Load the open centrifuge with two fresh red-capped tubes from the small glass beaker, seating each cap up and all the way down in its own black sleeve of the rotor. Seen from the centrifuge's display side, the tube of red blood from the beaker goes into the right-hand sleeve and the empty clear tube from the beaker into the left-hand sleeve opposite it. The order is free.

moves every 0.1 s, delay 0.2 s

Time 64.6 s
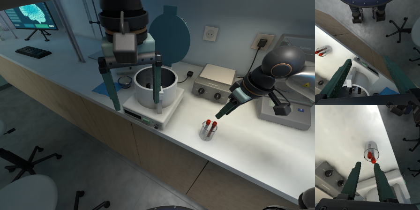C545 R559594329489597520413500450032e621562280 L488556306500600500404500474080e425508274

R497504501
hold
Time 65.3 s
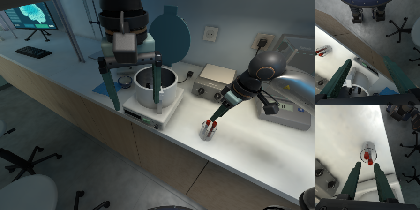C545 R557597330488598517416500446032e620564282 L488556306500600500404500474080e425508274

R501522499
R501520500
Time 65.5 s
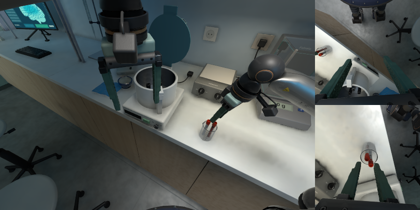C545 R558601330489598517416500446032e621564280 L488556306500600500404500474080e425508274

R501514500
R500507500
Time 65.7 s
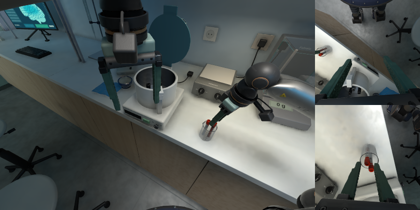C545 R558607330489598517416500446032e621563278 L488556306500600500404500474080e425508274

hold
hold
